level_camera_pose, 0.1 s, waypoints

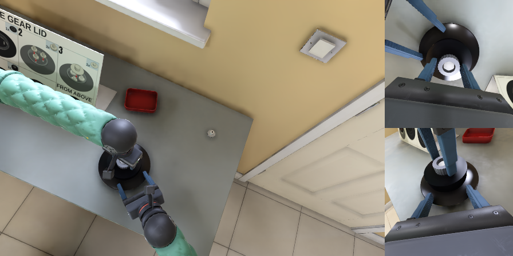R -35 870 193, -43 52 74, 87 0 50, 80. L -69 836 254, 0 100 0, -86 0 51, 58. Camera 905, 17 89 42, 98 -18 0
R491718298457552574587500550080 L483709313500600500414500551058

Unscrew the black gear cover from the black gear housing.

R491720298458555573587500550080 L483709313500600500413500550018
